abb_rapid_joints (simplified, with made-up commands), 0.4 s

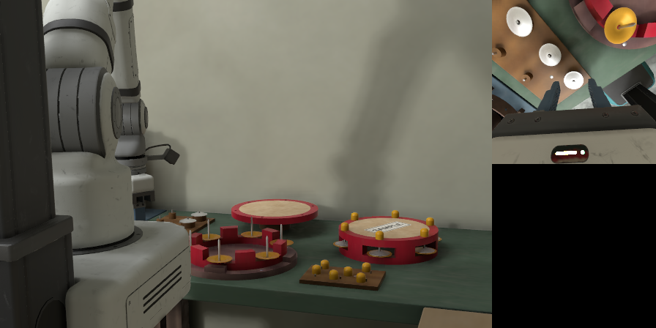R joints -15 36 128 -1 15 56, 452 102 53, 1 0 -100, -65 -76 -1, 49. Torso joints 511. Base. Camera -736 -436 397, 95 25 -16, 25 -97 -2
MoveAbsJ [-14.6,36.0,128.2,-0.7,15.2,55.7], v10, fine, tool0;
g_MoveTo 48.8;
Set_torso [511.0];
Set_base [0.0,0.0,0.0];

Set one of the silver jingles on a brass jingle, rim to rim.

MoveAbsJ [-14.7,39.5,127.7,-0.9,12.2,56.0], v60, fine, tool0;
